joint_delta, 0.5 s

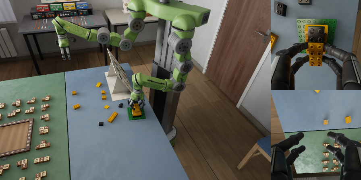R joints 34 27 72 17 113 156 16, 517 -491 324, 0 0 -100, 44 90 0, 53, tips 19 -35 146, 18 35 147, -18 34 146, -18 -35 147. L joints -25 -20 13 123 117 152 108, 308 88 84, 2 -1 -100, -83 55 -2, 25, tips 18 20 145, 18 -21 145, -18 -20 145, -18 20 145. Torso joints 761. Base. Camera 976 798 1074, -51 -56 -65, -75 66 2

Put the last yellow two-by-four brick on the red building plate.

R501500504497499502498501t500499500i500501499m500501500r500500499 L496494513495481521483505t500503500i500498500m500498501r500502501 B500500500
